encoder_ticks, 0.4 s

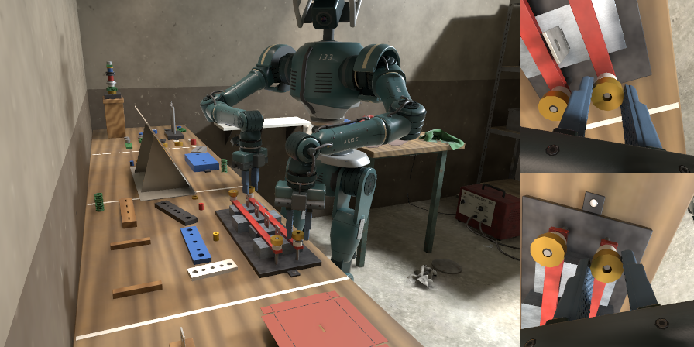R joints 64 10 -82 88 -115 91 161, 423 23 933, 0 0 -100, -100 -7 0, 29. L joints 66 42 -72 66 74 -83 -123, 558 329 932, 0 -1 -100, -58 81 -1, 28. Torso joints 497. Base. Camera 1218 864 1344, -67 -68 -30, -71 70 1
2781,2163,1110,3046,735,3087,3883,29,2796,2529,1226,2798,2888,1102,652,28,497,0,0,2048

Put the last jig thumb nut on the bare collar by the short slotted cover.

2777,2161,1115,3046,730,3097,3941,0,2818,2534,1182,2795,2917,1120,187,0,496,0,0,2048
